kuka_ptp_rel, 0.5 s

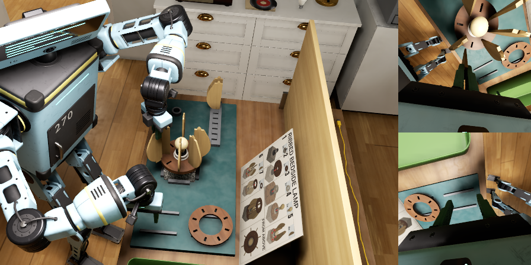R joints 89 38 -75 97 81 -97 -53, 486 -187 161, 0 1 -100, -93 -36 -1, 56. L joints 127 22 -103 106 -68 81 144, 395 57 269, -1 0 -100, 90 -43 -1, 5. Torso joints 497. Base. Camera 860 -719 1282, -25 62 -74, 91 42 5

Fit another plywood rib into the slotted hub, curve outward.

L: PTP_REL {A1 -1.07, A2 1.25, A3 -0.65, A4 -4.52, A5 -0.56, A6 1.18, A7 -4.45}
L: GRIP(0.2)
